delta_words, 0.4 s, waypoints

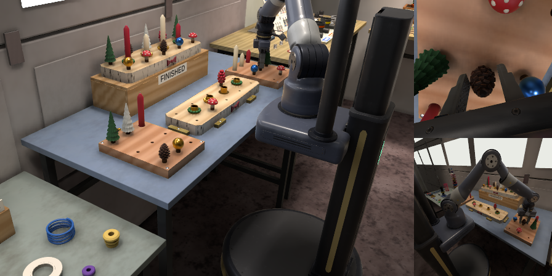R 276 618 1808, 0 100 0, -2 0 -100, 42. Base. Camera 680, 2 49 87, 100 -4 0

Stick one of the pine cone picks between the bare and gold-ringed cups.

R down 1 away 1 tipaway 0 close 6 B500500500
